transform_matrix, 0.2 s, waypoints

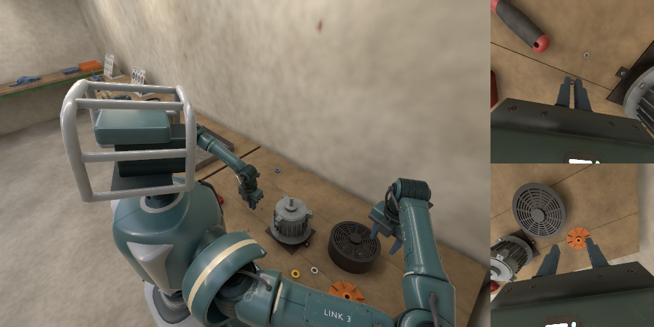R 476 -361 253, 0 1 -100, -16 -99 -1, 50. L 398 154 52, 1 -1 -100, 19 -98 1, 9. Base. Camera -29 -423 869, 46 64 -61, 76 -64 -10
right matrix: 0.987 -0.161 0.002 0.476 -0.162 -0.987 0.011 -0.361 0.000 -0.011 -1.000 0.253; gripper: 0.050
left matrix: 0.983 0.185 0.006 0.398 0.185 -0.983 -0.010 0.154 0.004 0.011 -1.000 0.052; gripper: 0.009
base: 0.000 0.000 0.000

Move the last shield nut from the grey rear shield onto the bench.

right matrix: 0.987 -0.161 0.002 0.476 -0.161 -0.987 0.011 -0.361 0.001 -0.011 -1.000 0.253
left matrix: 1.000 0.021 0.004 0.398 0.021 -1.000 -0.011 0.155 0.004 0.011 -1.000 0.019; gripper: 0.000
